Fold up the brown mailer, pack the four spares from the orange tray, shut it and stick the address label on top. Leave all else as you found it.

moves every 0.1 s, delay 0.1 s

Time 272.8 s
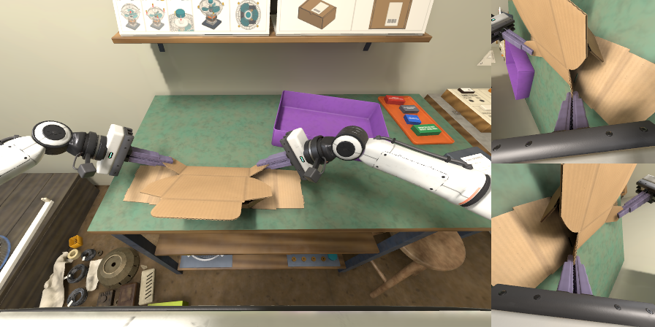C552 R511617342431568526453431554002e612564273 L441616343571566526453571448002e375559253 E500552

R503502507465527512500e494499507 L498507507463474492500
R502502506464526508500e492496511 L499505504461475495500e510495522
R500501505465524506500e490497512 L501503502463477496500e511494522
R499501501472527504500e498495505 L502502499470473498500
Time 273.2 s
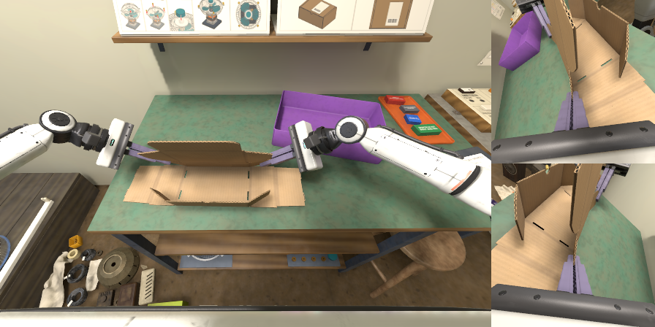C552 R513617343428568514488468594002e609564276 L439617345573567514486534407002e380558262 E500552

R498501496478533502500 L503502495476468500500
R496502492482534500500 L504502491481467501500e483485480
R495503491487532498500e502507493 L505503491488468502500e482481479
R493502491491530497500e494523491 L506503491492470503500
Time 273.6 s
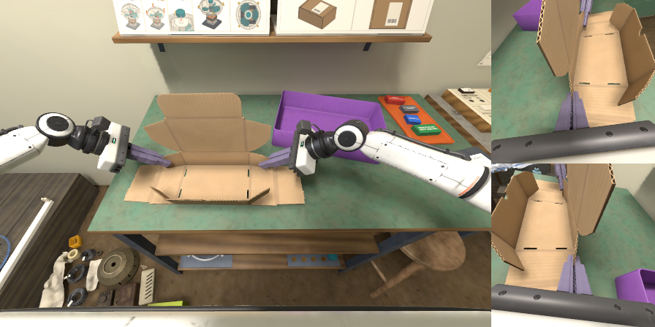C552 R512618341437572530535493593003e612564273 L440617342564572528533507406002e373552254 E500552

R492502490493528497500e485531492 L507504490494471504500
R492501493494526498500e477535493 L508504491496474503500
R492501494495525498500e473531497 L509504492497476503500
R492502494495524498500 L509504492498477503500e500508495
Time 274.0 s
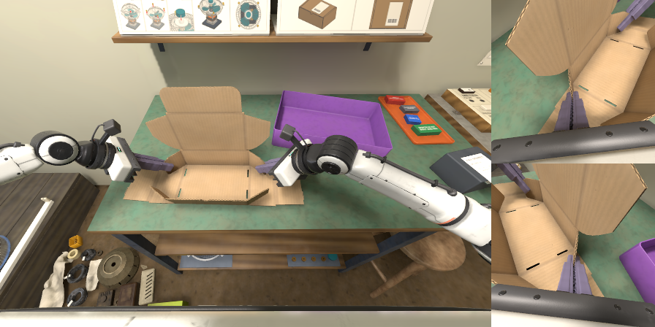C552 R510618338455576548571497571002e605578269 L442617339546576545569500428002e369547249 E500552

R491502493496524499500 L508504493499477504500e504519498
R489502494495528499500 L510504494497473504500e511532505
R487502494494533500500 L511505494496468503500e520540514
R490501496495522500500 L507505496498478503500
